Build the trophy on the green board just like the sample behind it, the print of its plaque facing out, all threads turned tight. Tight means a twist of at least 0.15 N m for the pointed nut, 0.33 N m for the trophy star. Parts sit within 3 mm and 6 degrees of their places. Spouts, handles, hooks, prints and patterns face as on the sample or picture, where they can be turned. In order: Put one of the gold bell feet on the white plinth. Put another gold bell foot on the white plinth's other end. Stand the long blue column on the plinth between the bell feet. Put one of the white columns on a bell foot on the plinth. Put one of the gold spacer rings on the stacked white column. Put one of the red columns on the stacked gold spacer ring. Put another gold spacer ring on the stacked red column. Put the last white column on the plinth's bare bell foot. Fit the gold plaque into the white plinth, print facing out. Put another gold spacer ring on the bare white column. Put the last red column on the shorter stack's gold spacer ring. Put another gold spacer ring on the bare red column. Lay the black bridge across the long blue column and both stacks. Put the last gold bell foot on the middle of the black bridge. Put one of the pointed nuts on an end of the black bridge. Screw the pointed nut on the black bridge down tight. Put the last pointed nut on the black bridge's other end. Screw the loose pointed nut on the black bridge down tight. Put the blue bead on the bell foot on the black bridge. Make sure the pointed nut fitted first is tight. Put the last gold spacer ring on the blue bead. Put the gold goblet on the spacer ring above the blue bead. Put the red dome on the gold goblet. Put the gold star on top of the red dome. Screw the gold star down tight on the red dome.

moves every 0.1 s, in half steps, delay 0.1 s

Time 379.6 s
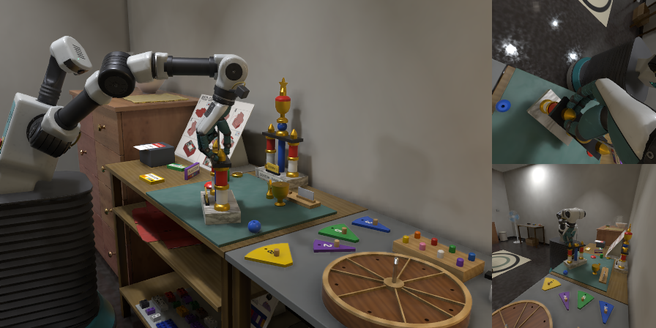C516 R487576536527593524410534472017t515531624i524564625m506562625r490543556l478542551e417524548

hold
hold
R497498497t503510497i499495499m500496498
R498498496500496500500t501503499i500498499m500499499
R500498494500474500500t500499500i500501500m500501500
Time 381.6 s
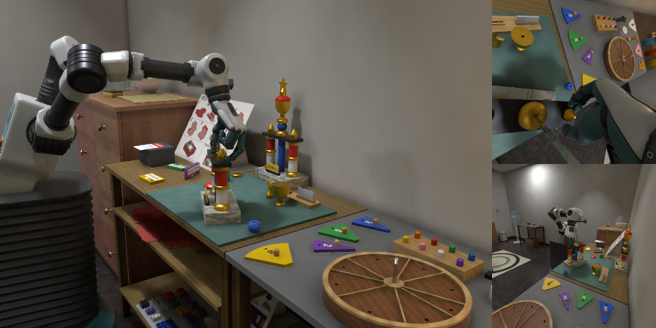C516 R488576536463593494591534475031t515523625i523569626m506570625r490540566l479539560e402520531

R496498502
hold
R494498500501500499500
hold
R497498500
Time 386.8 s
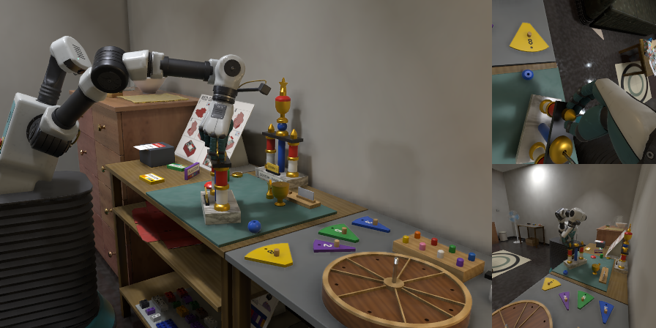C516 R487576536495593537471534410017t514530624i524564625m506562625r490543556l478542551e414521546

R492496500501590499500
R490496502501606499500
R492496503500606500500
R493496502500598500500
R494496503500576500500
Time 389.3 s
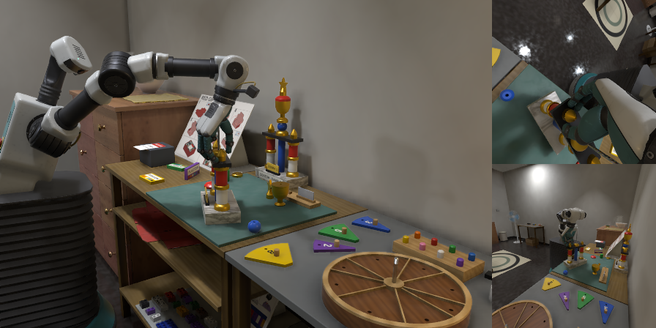C516 R487576536513593535432534435031t515523624i523569626m506570625r490541565l479539559e417524548

R504498498501384499500r500500501
R504498501499384499500i501501500
R503498503499382499500
R503498506500382500500i501502500
R503498506501382499500
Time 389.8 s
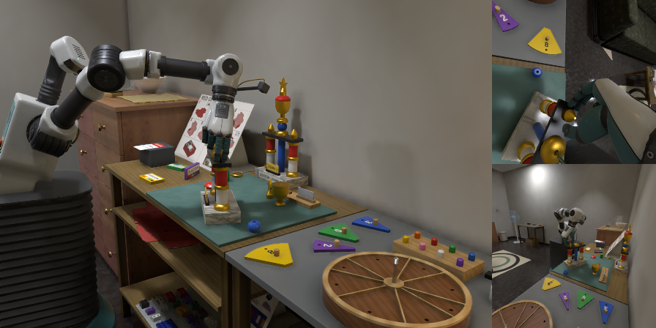C516 R488576536478593530516534407031t515523624i524569625m506570625r490541566l478539559e410520542

R502498507501382499500
R500498508500384500500
R500498508500382500500i501502500
R497498509500388500500
R496498504501424499500
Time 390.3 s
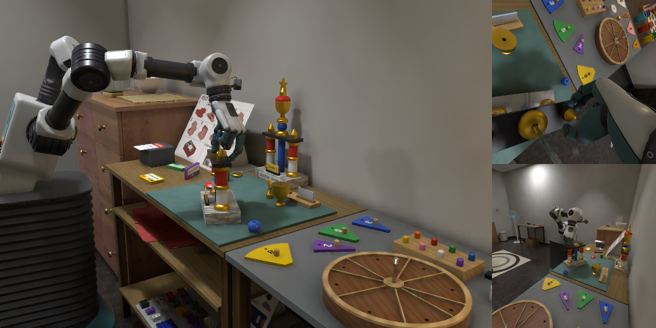C516 R488576536462593499586534462031t515523624i524570625m506570625r490541566l478539559e403520532

R496496502501464499500
R496498502500492500500
hold
Ri500501501
R496496502500482500500
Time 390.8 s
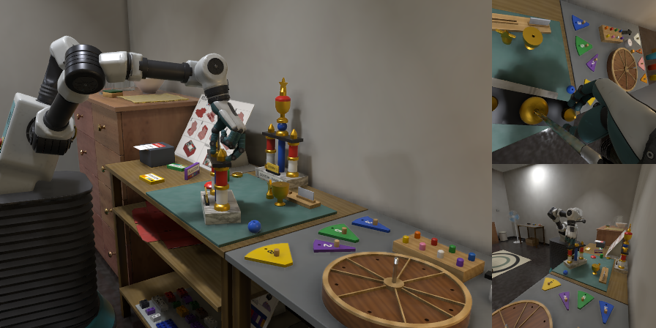C516 R488576536463593493591534477031t515523624i524570625m506570625r490541566l478539559e402520530

R496498504500440500500
R495498506500404500500i500501500
R493498507500390500500
R492498506500392500500
R490498505500398500500
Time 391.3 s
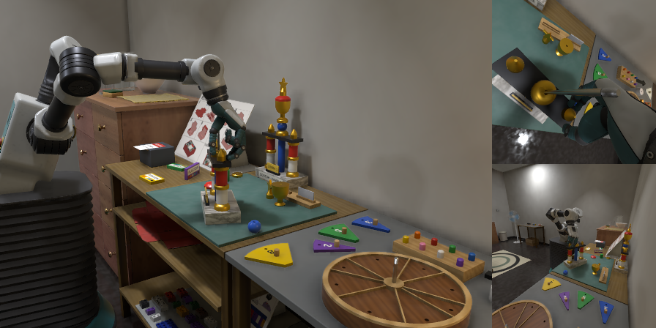C516 R488576536476593471585534541031t515523624i524570625m506570625r490541566l478539559e400522526

R492496503500412500500
R493496502500446500500
hold
hold
hold
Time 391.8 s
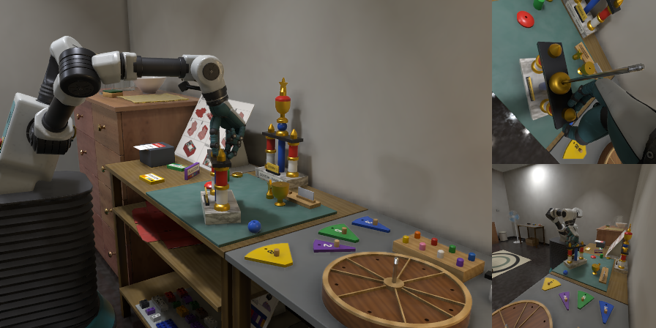C516 R488576536490593464561534571032t515523624i524570625m506570625r490541566l478539559e400522526

R497498500t500505500i500496500m500495500
Ri500495500
Rt500505500i500495500m500495500
Rt500504500i500499500m500495500
Rt500504500m500495500
Rt500504500m500495500
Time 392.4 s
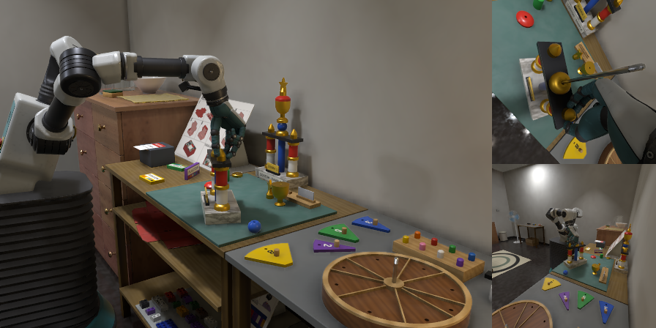C516 R488576536490593464561534571020t515530624i524567626m506563626r490541566l478539559e400522526

Rt500500499i500498500m500499500
Rt500505498i499495499m500498498r500500499
Rt501508497i499494498m500496497r500500497l501500497
Rm500496498
Ri499495499r500500497
Rr500500497l501500498
R496496499500506500500l500500498
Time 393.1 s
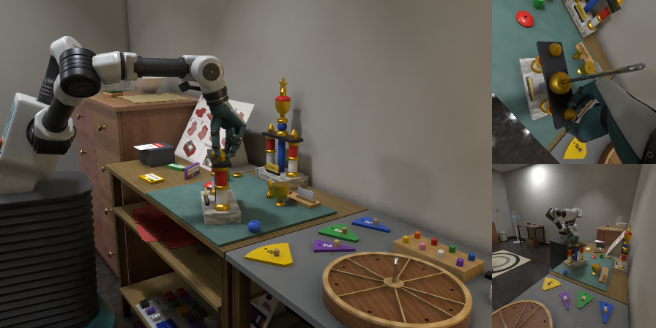C516 R488576536490593464561534571018t515531624i524566625m506562625r490540562l479539556e400522526

R497496500500524500500t500508498m500495498r500500497l500500498
R499498499500546500500r500500497l500500498
R500498497500570500500t501509498i499494498l500501498
R500498497500586500500t501510497i499494498m500494498r500501497l500501498
R500498494500596500500t501511497i499493498
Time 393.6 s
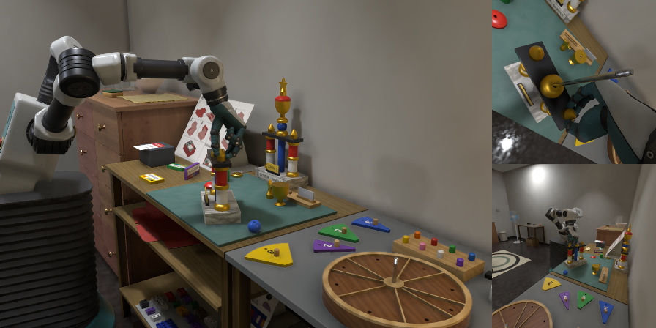C516 R488576536476593472585534539017t515531624i524565625m506562625r490541558l479540553e400522526

R500496494500602500500l500501499
R500496494500606500500i499494499r499501499l500501499
R497496494499610501500t501511497
R497496494500610500500
R496496493500612500500r500501499
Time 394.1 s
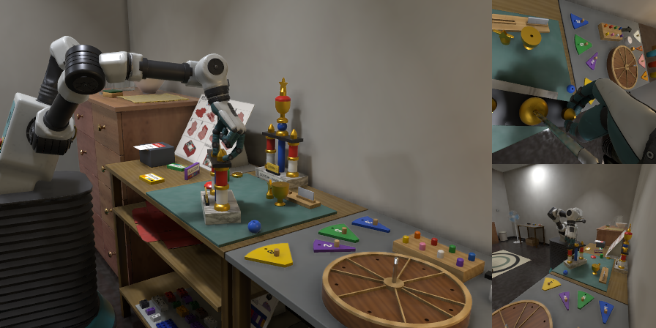C516 R488576536463593501584535458017t515531624i524565625m506562625r490542556l478541551e403520532

R494496495500610500500
R494496495499610501500
R493496496499610501500
R493496496500608500500
R491496497500610500500
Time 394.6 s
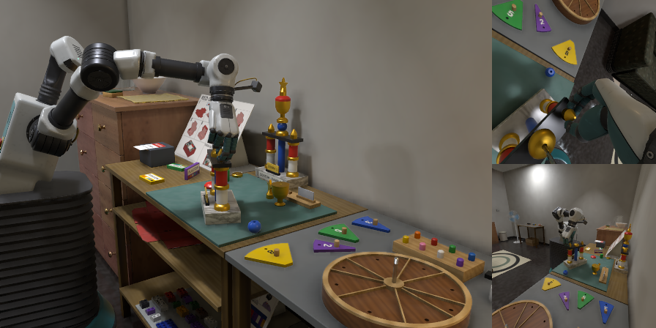C516 R488576536478593531517534408017t514530624i523564625m506561625r490543556l478542551e410520542

R491496497500596500500
R493496499500560500500t504513497i500496499r500501500
R496496499500524500500
hold
hold
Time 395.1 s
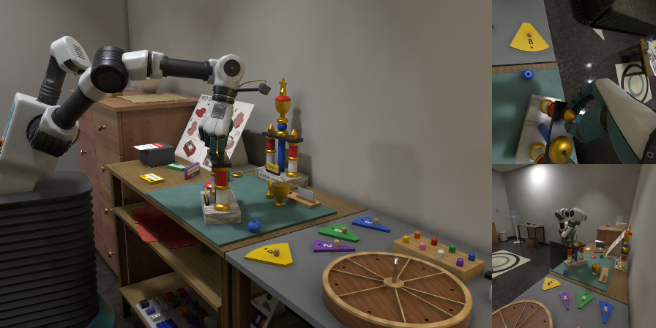C516 R487576536494593536474534410017t514530624i524564625m506561625r490543556l478542551e413521546

R496496499501540499500
R493496499501580499500
R492498500501606499500
R493498502500608500500
R493496502500602500500
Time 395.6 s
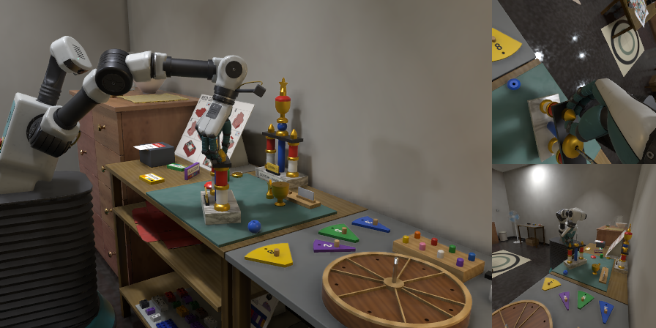C516 R487576536516593533427534441017t513530624i524564625m506562625r490543556l478542551e417524548

R494496503500588500500
R494498500501556499500t506512497
R496498499501524499500
hold
hold
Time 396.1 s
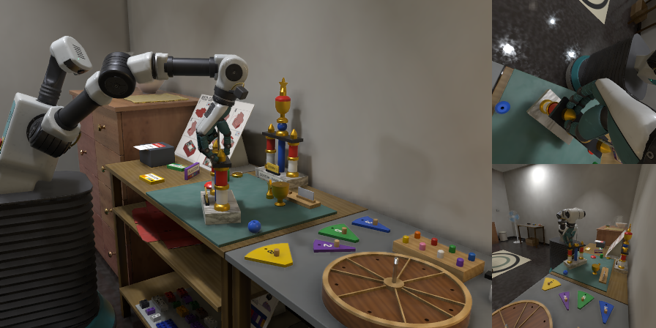C516 R487576536528593524409533475017t514531624i524564625m506562625r490543556l478542551e418525548

Rt504509498i499496499m500496499
Rt501503499i500499499m500499499
R498496496500500497500t500499500i500501500m500501500
Rt500497500i500503500m500504500
Rt501495500i500505500m500505500
Rt501493500i500505500m500507500r500498503l500499501
Rt501496500i500503500m500505500r500499503l501498505
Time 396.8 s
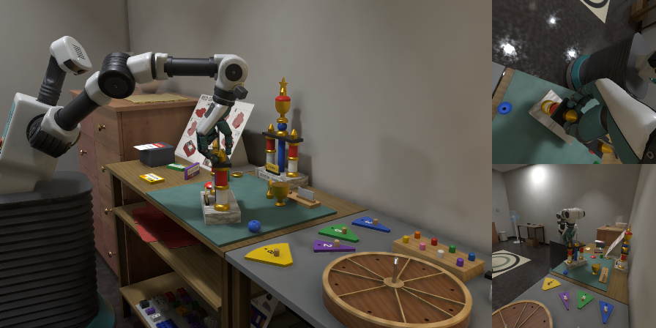C516 R487576535529593524409534476027t514525624i524568625m506568625r490543556l478541551e417525548

Rm500502500r500498507l500499504
R496496502500496500500r500499504l500499503
R496496502500474500500l500500502
R497498500500446500500r500500502
R500498497500414500500l501500502
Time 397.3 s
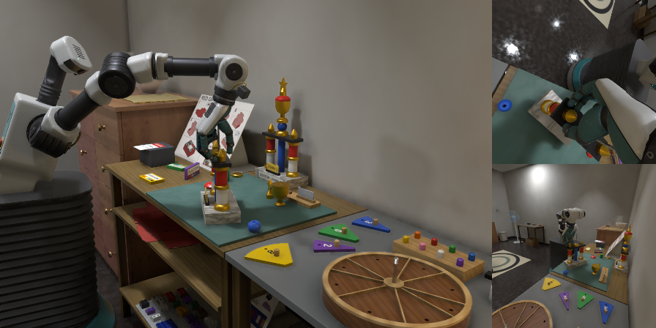C516 R487576536524593528415534461031t515524624i524570625m506570625r490541562l478540556e417524548

R503498497500396500500r500500502
R504498498500386500500r500500502l500500502
R503498500500382500500i500501501l500500502
R503496503500382500500
R503498503501382499500i500502501r500499501
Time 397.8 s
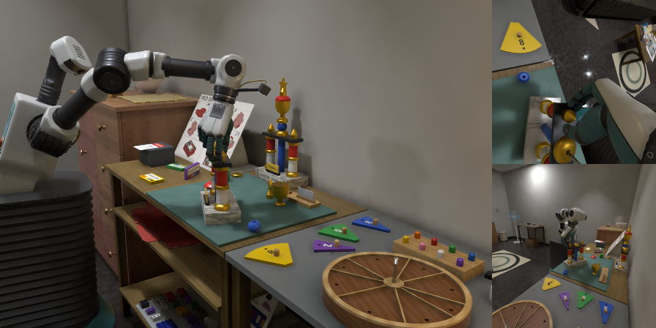C516 R487576535491593536481534408031t515524624i524569626m506570625r490541565l478539559e413521545

R504498504501384499500i500502500
R503498506501382499500
R503498508500382500500
R500498508500382500500
R497498509499382499500
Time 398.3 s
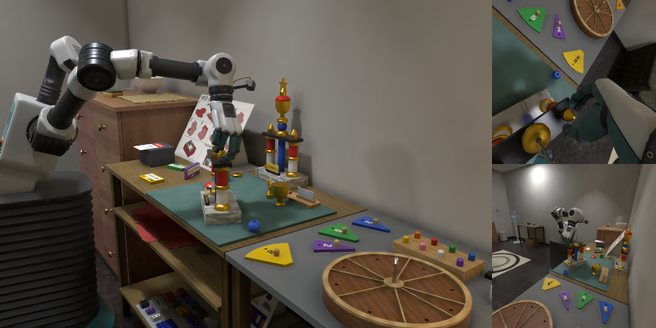C516 R488576536464593513566534434031t515524624i523570625m506570625r490540566l478539559e406519536

R496498507501390499500
R496498504501428499500
R497498503500468500500
hold
R496498502500500500500
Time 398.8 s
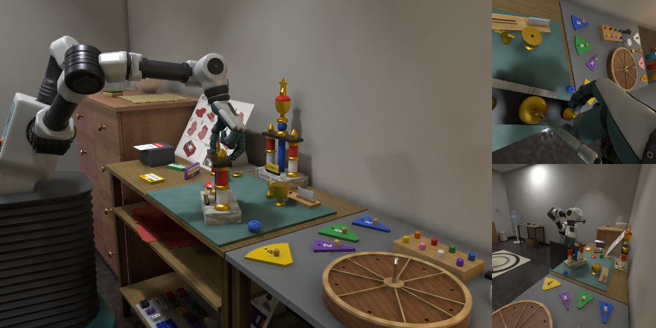C516 R488576536464593493591534477031t515524624i523570625m506570625r490540566l478539559e402520530

Ri501502500
hold
R496498502500478500500
R495496506500436500500
R493496507500402500500
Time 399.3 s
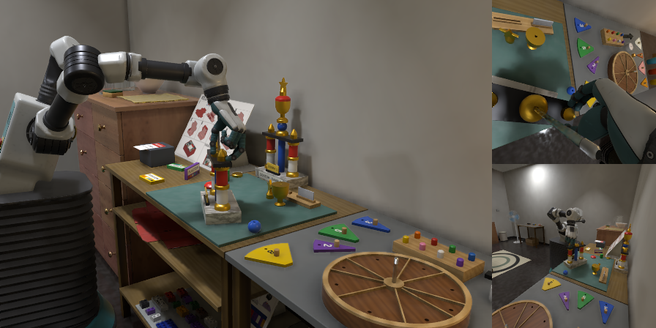C516 R488576536465593487594534493031t515524624i524570625m506570625r490540566l478539559e401521528

R493498507500390500500
R493498504500392500500
R493498504500400500500i500500501
R493496504500416500500
R493498502500450500500
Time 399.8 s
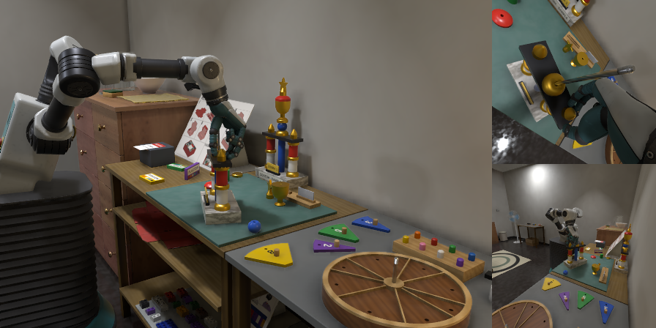C516 R488576536487593465567534566031t515524624i524570626m506570625r490540566l478539559e400522526

R494498500
hold
hold
R496498502t500505500i500494500m500495500
R497498503i500493500
Rt500505500i500493499m500495500
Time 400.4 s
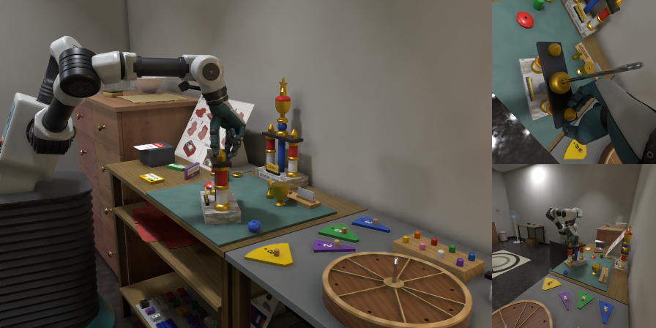C516 R488576537490593465561534571024t515527624i524566626m506566625r490540566l478539559e400522526

R497496500499504499500t500505500i500499499m500495500
R496496499499520499500t500504500m500495500
R499496499500540500500t500499500m500495500
R499498499500564500500t500502499i499498499m500499499
R500498497500584500500t501507498i499495499m500497498r500500499l501500499
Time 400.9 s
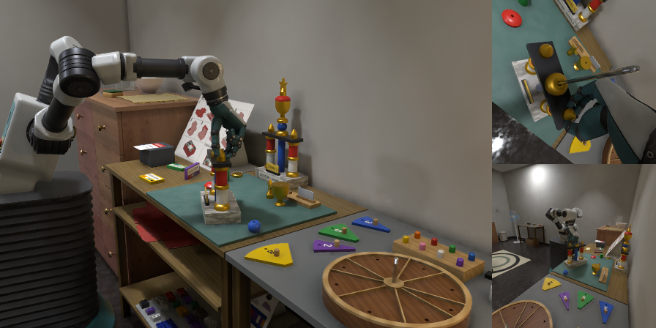C516 R488576536481593468577534554019t514529624i524566625m506562626r490540566l478539559e400522526

R500496497500596500500t501510497i499495499m500497498r500500497l501500497
R501496496500602500500i499495499m500496498
R500496494500606500500r500500497
R498496493500608500500t502509498i499495499r500500497l500500498
R497496494500610500500t502510498i499494499m500496499r500500497l500500498
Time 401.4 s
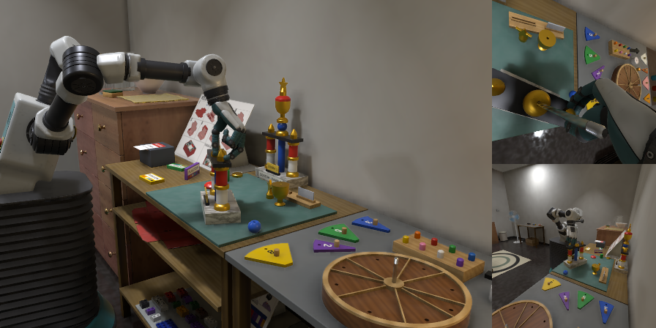C516 R488576536464593490593534486017t514531624i524565625m506561625r490540563l479540556e401521529

R497496494499610499500r500500497l500500498
R496496496500610500500t502511497r500500497l500501498
R494496495500610500500t502513496m500496498l500501498
R493496496500610500500r500501498l500501498
R493496496500610500500l500501498
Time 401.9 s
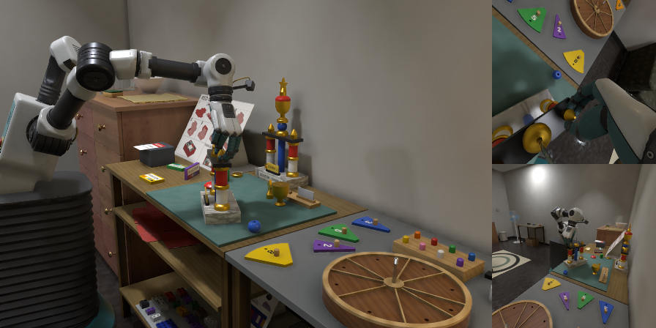C516 R488576536473593525537534414017t514530624i523564625m506561625r490540558l479541553e408519539

R491496497500610500500r500501499
R491496497500604500500
R494496500500568500500r499501499
R497496500500530500500
hold
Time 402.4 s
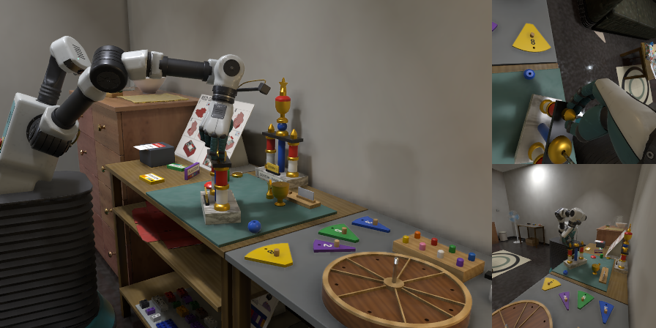C516 R487576536494593536475533409017t513531624i523564625m506562625r490541557l478541551e413521546

Rt504512497i499494498r500501499
hold
R497496500503522500500
R494496500501560499500
R492496500501592499500
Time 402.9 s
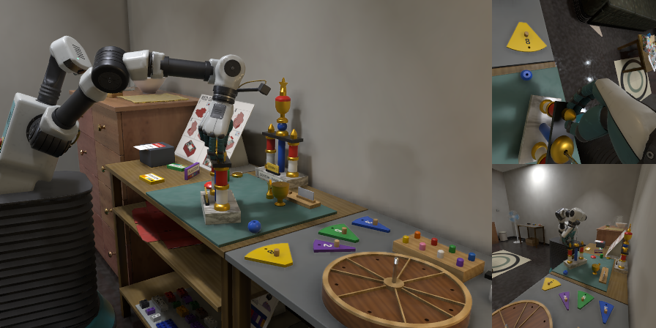C516 R487576536500593537460534415017t513531624i523564625m506561625r490542556l478541551e415522547

R493496502501608499500
R493496502501606499500
R494496503501598499500
R496496502501574499500
R497496500501538499500
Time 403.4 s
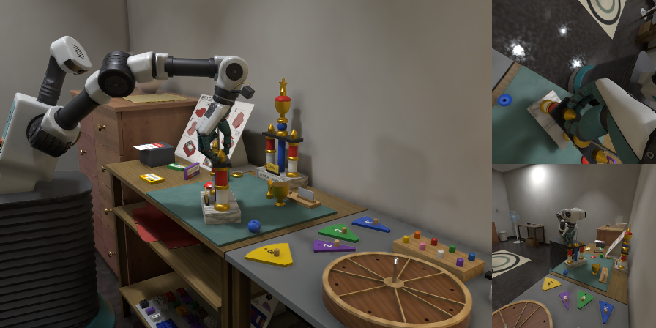C516 R487576536527593525411534470017t513532624i524564625m506562625r490542556l478541551e418525548

R496496499501512499500
R497496497
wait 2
Rt504509498i499495499m500496499r500501500
Rt501503500i500498500m500499500
Rt500499500i500501500m500501500r500499500
Rt500497500i500503500m500503500r500499500
Rt501495500i500505500m500505500
